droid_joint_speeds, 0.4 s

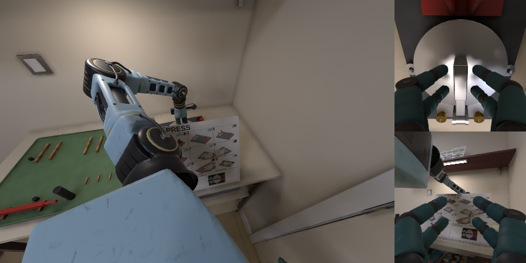R joints 54 52 -120 107 27 73 96, 244 -41 970, -7 86 50, 100 5 5, 36, tips 19 -26 131, 19 26 131, -19 26 131, -19 -27 131. L joints 49 111 -80 93 -77 61 -119, 262 621 886, -1 0 -100, -17 -99 0, 34, tips 19 25 131, 19 -25 131, -19 -25 131, -19 25 131. Torso joints 712. Base. Head 63 46. Camera 88 74 1414, 32 62 -72, 89 -45 0

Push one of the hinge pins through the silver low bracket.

[0.00, 0.00, 0.00, 0.00, 0.00, 0.00, 0.00, 0.67, 0.000, 0.000, 0.000, 0.000, 0.000, 0.000, 0.000, 0.000, 0.000, 0.000, 0.000, 0.000, 0.04, 0.24, 0.34, 0.18, 0.06, 0.38, 0.21, 0.71, 0.000, -0.003, 0.000, 0.000, 0.003, 0.000, 0.000, 0.000, 0.000, 0.000, -0.003, 0.000, 0.000, 0.000, 0.000, 0.000, 0.00, 0.00]
